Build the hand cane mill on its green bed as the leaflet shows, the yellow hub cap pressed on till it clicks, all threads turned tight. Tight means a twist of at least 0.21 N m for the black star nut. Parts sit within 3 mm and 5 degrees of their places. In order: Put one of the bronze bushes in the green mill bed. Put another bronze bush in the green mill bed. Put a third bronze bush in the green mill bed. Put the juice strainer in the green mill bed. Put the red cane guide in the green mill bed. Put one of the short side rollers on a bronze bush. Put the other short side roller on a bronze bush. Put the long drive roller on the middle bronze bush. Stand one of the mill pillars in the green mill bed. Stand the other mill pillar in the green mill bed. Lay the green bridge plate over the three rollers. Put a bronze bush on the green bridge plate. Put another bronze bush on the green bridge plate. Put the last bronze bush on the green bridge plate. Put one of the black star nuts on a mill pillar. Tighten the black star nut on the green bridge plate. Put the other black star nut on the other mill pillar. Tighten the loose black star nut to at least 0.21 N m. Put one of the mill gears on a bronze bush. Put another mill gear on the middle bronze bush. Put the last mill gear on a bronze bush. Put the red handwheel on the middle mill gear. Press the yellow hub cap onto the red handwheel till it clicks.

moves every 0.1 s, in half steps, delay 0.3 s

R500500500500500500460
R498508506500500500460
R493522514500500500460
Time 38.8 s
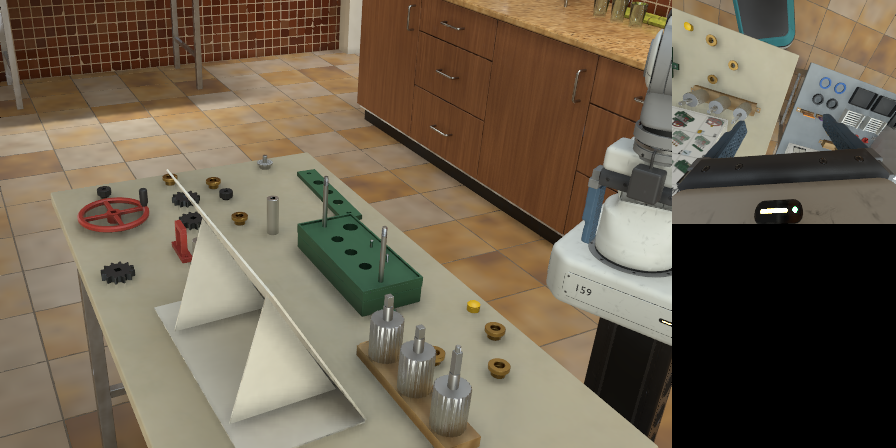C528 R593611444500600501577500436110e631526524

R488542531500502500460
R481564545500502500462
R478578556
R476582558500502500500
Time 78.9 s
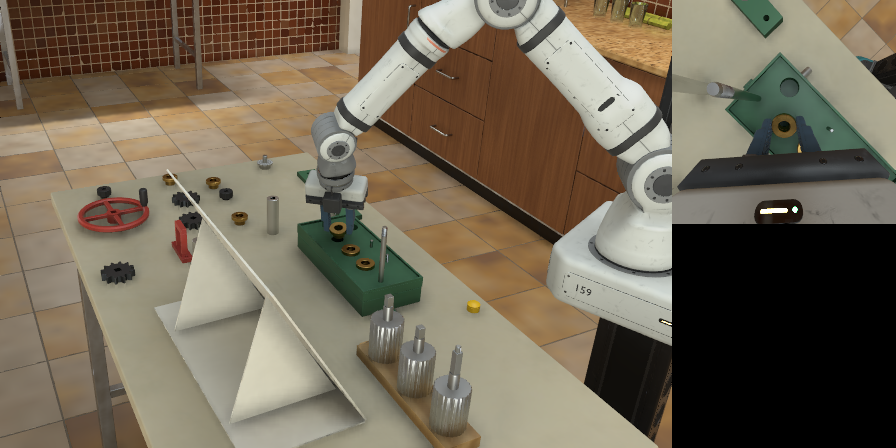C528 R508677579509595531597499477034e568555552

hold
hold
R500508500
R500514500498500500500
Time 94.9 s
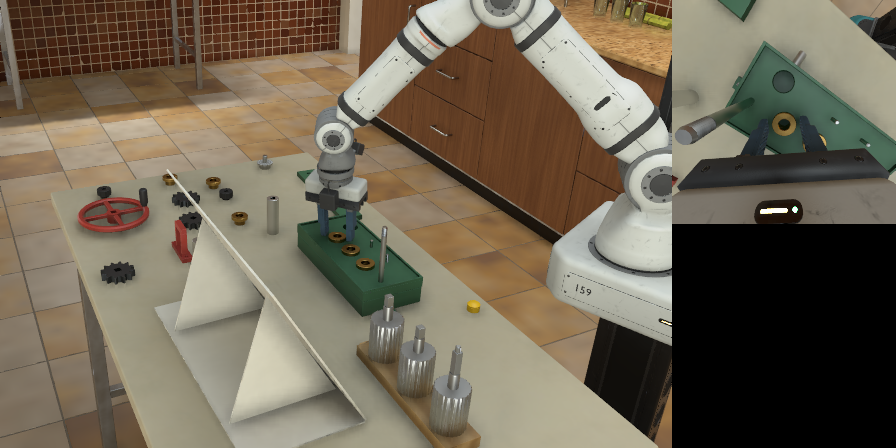C528 R508680579507599512592498461044e568556558

R502394504
R507414512498504500500
R514438525498506500500
R527464552498512500500
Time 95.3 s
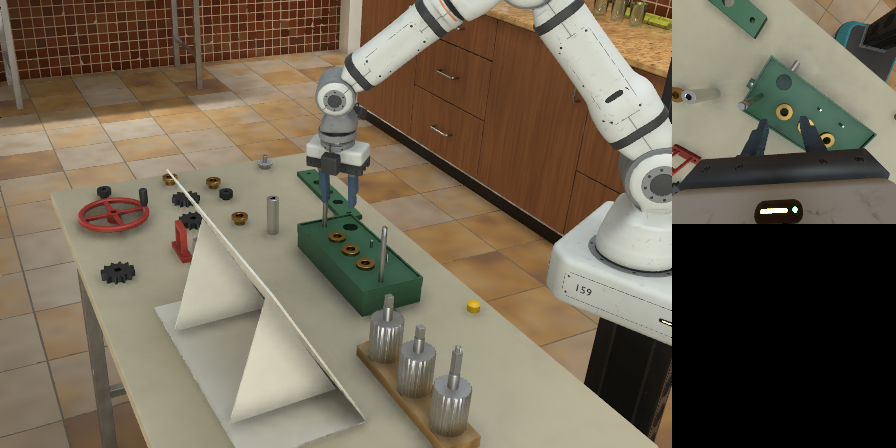C528 R508660579507599512592499461044e576548556

R543480577498518500500
R552490591498522500500
R554496595498522500500
R552498597498522500500
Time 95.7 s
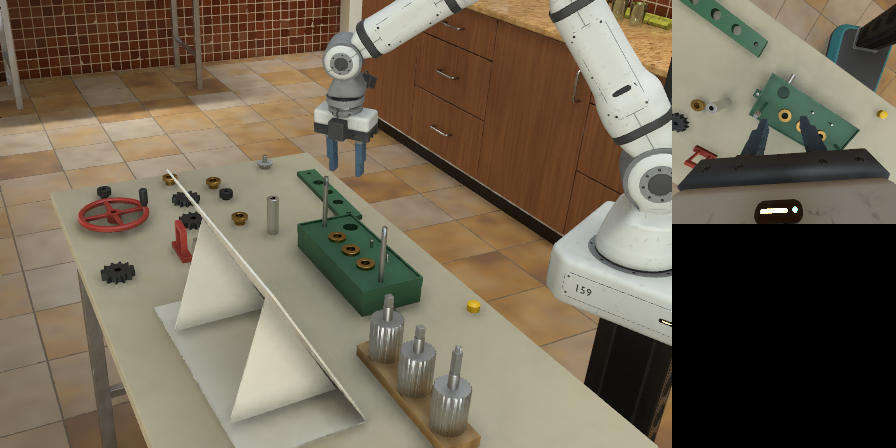C528 R512648587507599510589498455044e584542558

R552498597498522502500
R554498597500522502500
R554498597500522500500
R552498597498522500500
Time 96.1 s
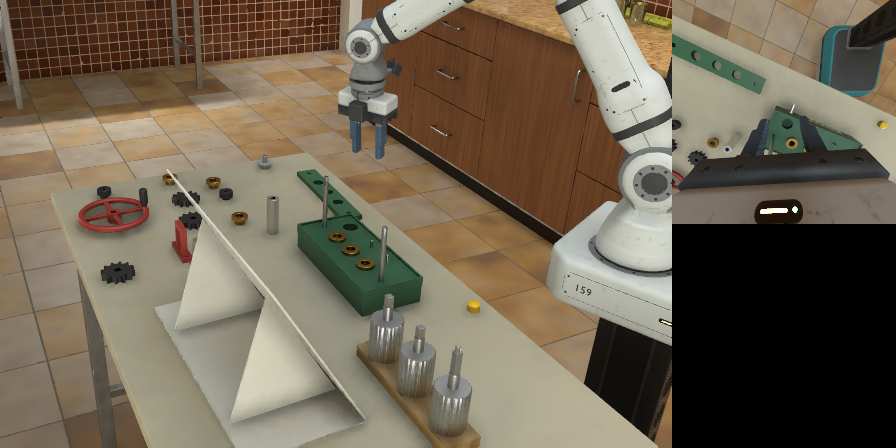C528 R523647607508599507581498441044e590541566

R552498597498522502500
R552498593500522502500
R548498587500520502500
R539500570500516502500
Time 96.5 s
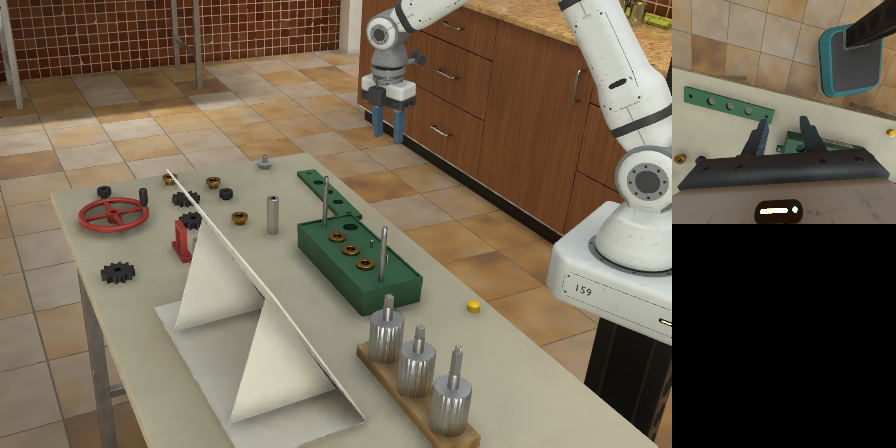C528 R535647627508600504570498428044e594541575

R525500548500510500500
R514498523
hold
hold
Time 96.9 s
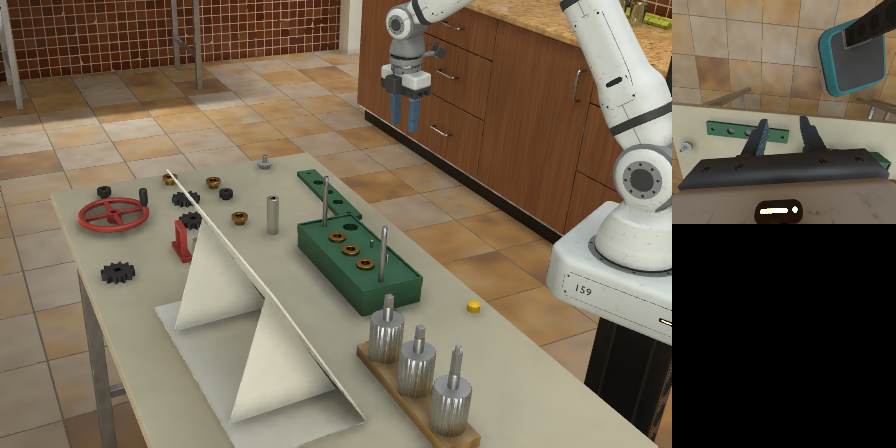C528 R544647644506600502560498420044e598543584

R500500498
hold
hold
B500500502
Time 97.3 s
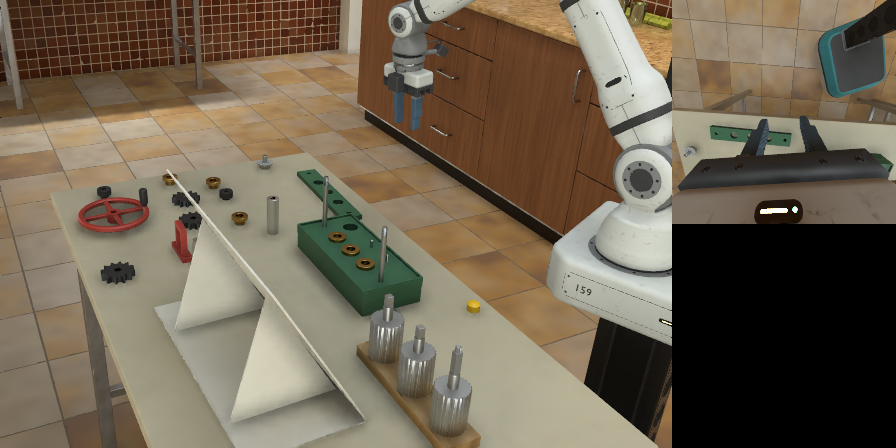C528 R545647646507600503559498419044e598544585

B500500509
B500500521
R498500498 B500500535
B499499549
B499499563
R500500498 B499499576
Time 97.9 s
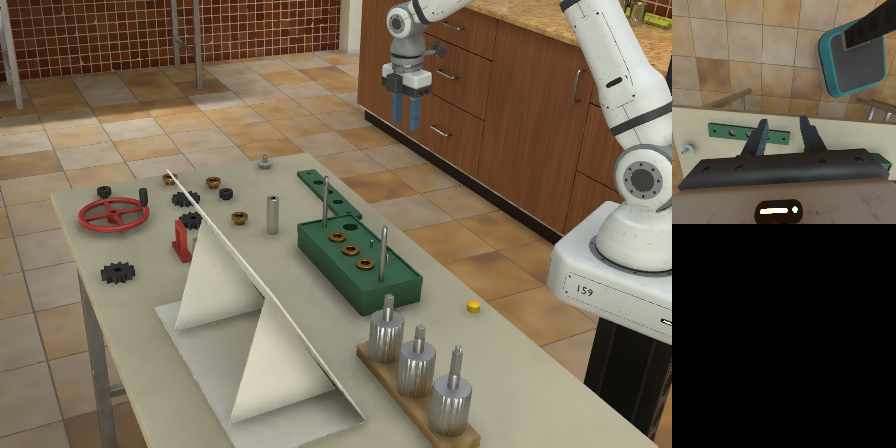C528 R543647643507600503561498420044e598544585

B499498586
B499497595
B500497602
R499498496 B499496609
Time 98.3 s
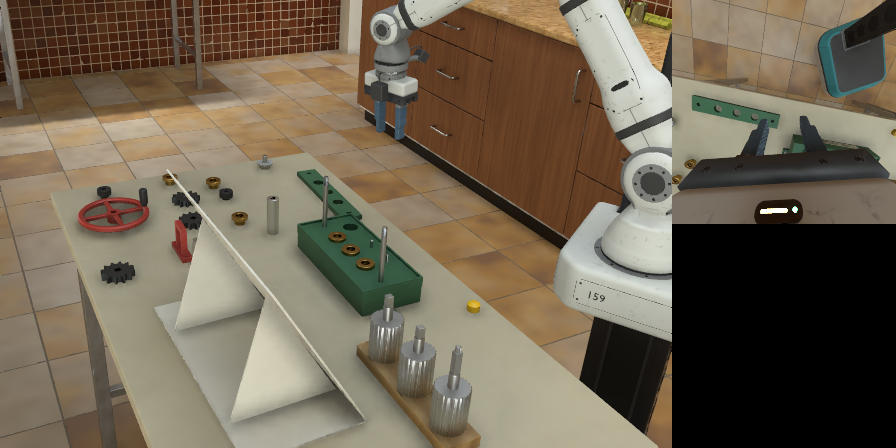C528 R533646628506600504570498429044e595544578

B498493612
B499494611
B501495613
B498489605
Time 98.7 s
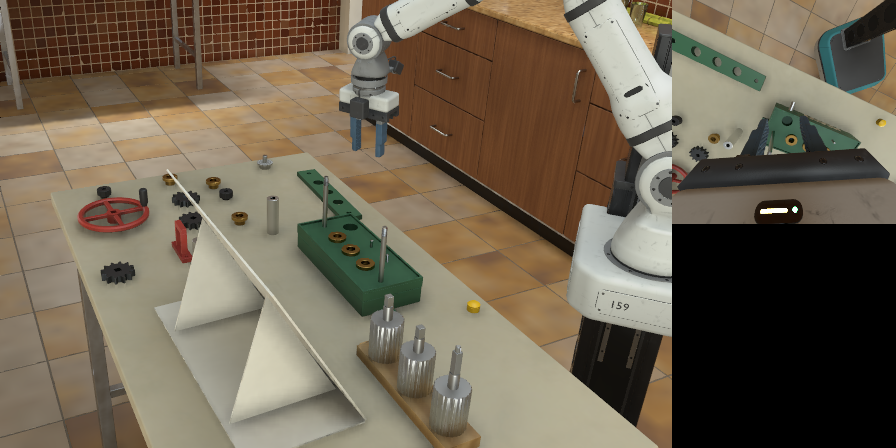C528 R520646601505600505584498446044e592544566

B497488598
B499493587
B499490582
B498487570
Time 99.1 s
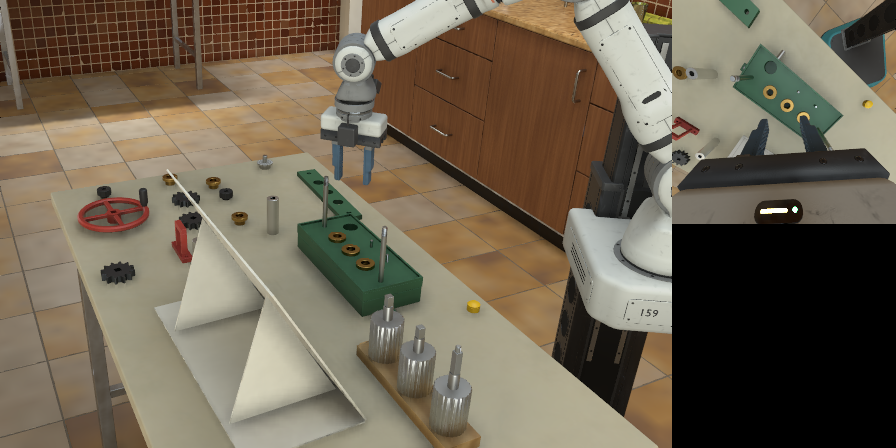C528 R512647567504600506595498469044e591543550

R491508511 B501490558
R508494494 B501489553
R503498500 B500486538
R491508511 B503488526
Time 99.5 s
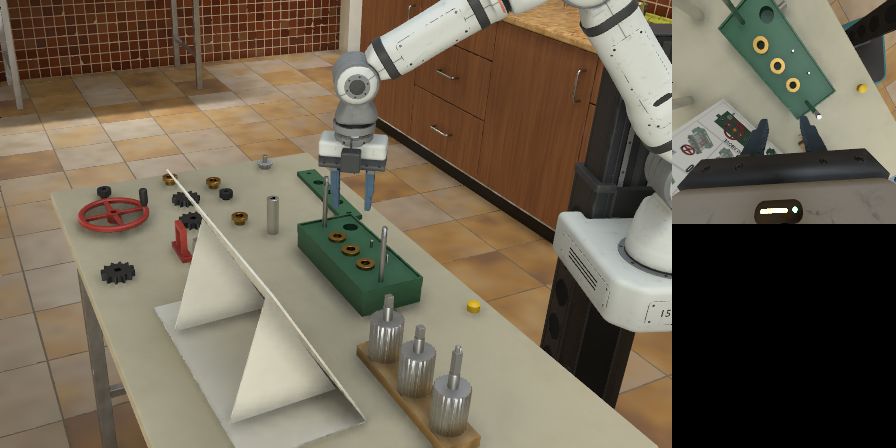C528 R513648541503600507599497488044e594544539

B504488517
B501487510
R496502504 B496486506
B490487500
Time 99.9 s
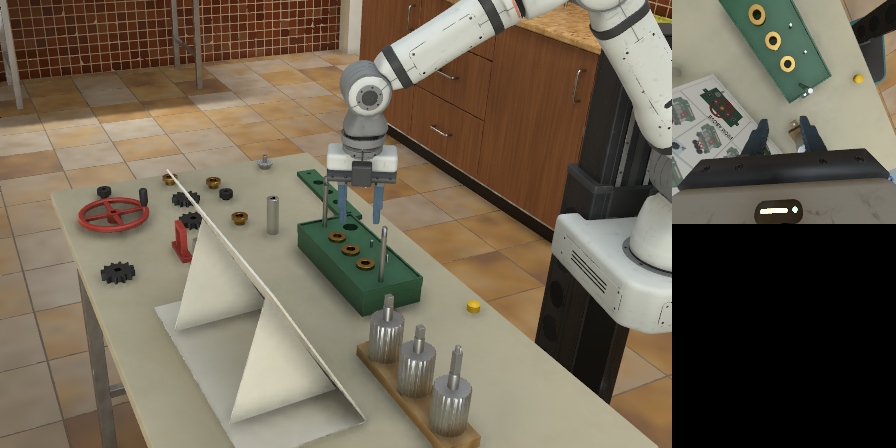C528 R516646529502600507600498497044e596544534

R503498500 B483487493
B477488486
B472488483
B467489481
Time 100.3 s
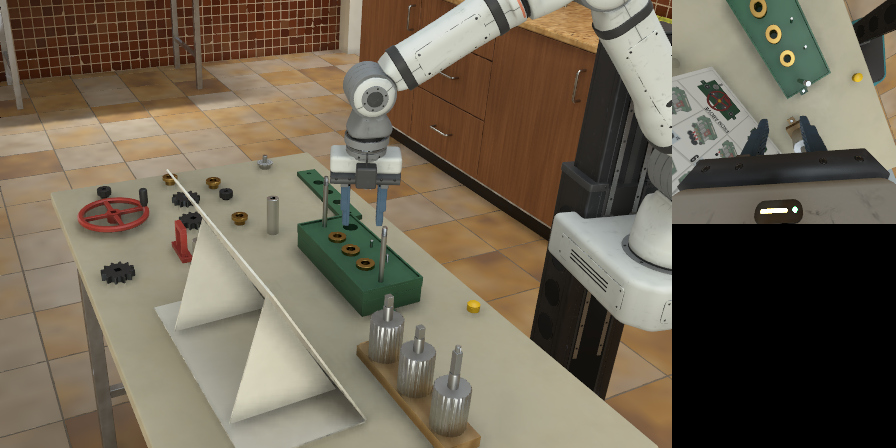C528 R516646528502600507600498500044e596544535

B463490481
B459490480
R498500501500502500500 B456491479
B453492479
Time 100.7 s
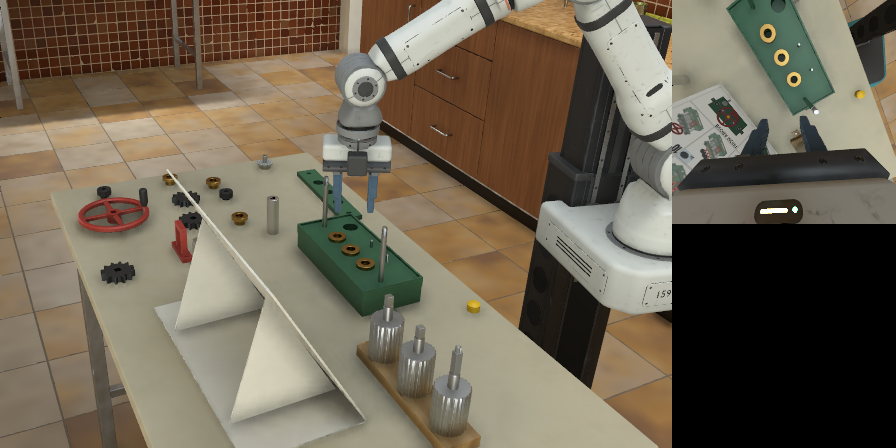C528 R512647542502600507600498501044e593544548

B450493478
R501500502 B449494477
B449495477
B449495476
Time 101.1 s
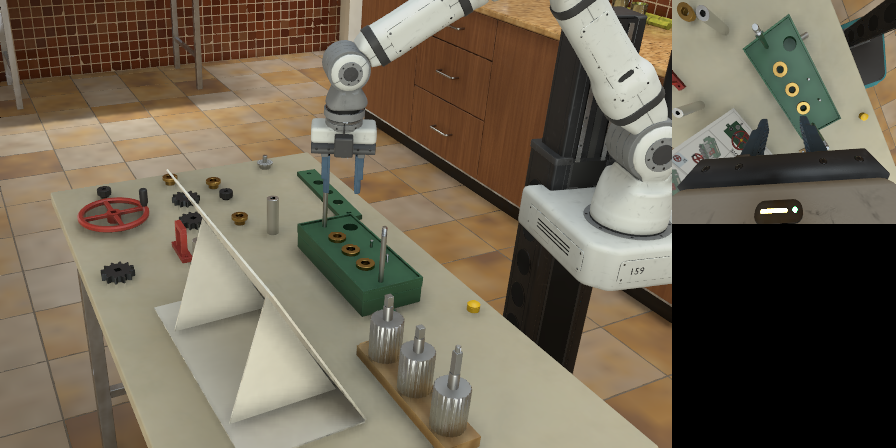C528 R507647561502600507600498500044e588544566

B449496475
B451497475
B454498474
B458499474
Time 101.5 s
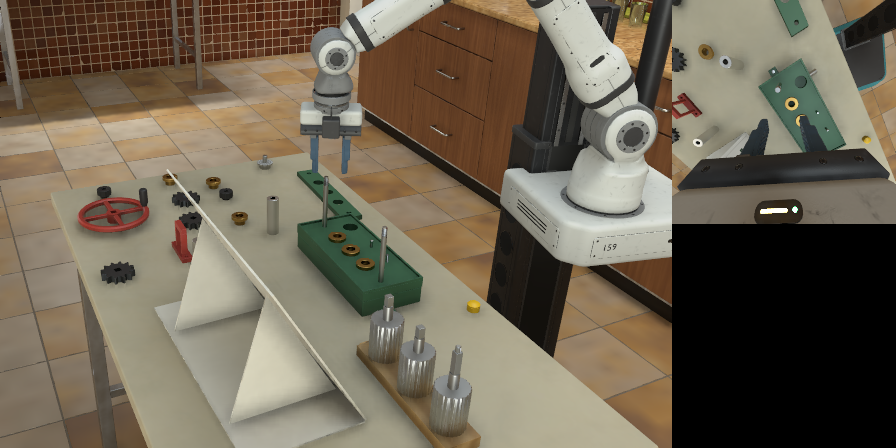C528 R501647586502600507600498500044e581544594

B461500476
B465501478
B471501480
B476502482
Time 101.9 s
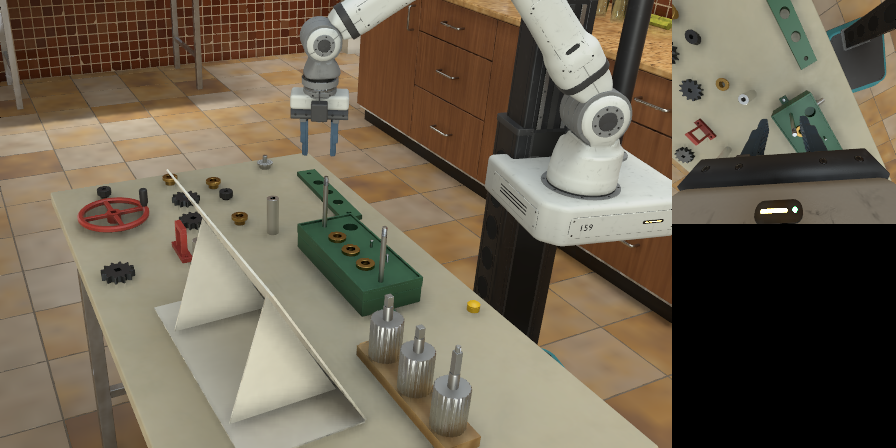C528 R496647603502600507600498499044e577544608

B481502484
B487503487
B493503490
R500500494
